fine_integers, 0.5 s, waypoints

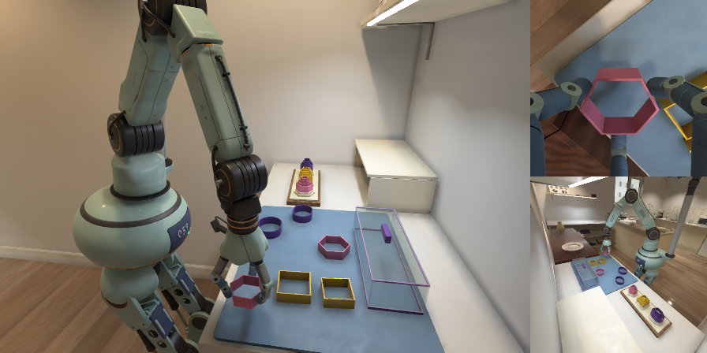R 346 -265 71, 0 0 -100, 90 43 0, 61, tips 0 -38 146, 34 20 146, -34 20 146. Base. Camera 476 -740 525, -16 91 -38, 99 17 -2
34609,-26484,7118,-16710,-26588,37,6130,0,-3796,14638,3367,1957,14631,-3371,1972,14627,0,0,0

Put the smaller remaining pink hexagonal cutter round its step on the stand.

36876,-15955,10118,-16680,-26565,30,4692,0,-3236,14510,2690,1574,14476,-2672,1598,14469,4,-2,-1
